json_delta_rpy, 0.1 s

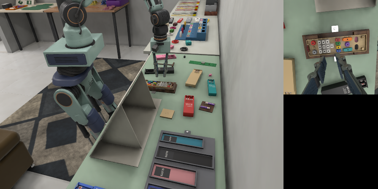R 435 4 76, 0 -1 -100, -100 0 0, 28. Base. Camera 472 -951 588, -13 82 -56, 99 11 -6

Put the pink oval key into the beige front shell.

{"arm": {"position": {"x": 25.0, "y": 8.9, "z": 0.0}, "rotation": {"roll": 0.0, "pitch": 0.2, "yaw": 3.9}}}
